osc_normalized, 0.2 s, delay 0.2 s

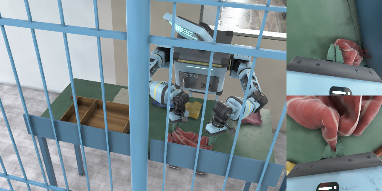R 558 -64 13, 7 -7 -100, 70 -70 9, 12. L 659 140 55, 14 -14 -98, 73 -65 20, 2. Base. Camera 1865 113 1170, -79 -22 -58, -27 96 0

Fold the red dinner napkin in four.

[-0.007, 0.008, -0.003, 0.000, 0.000, 0.000, 1.00, 0.000, 0.000, 0.000, 0.000, 0.000, 0.000, 1.00, 0.000, 0.000, 0.000]
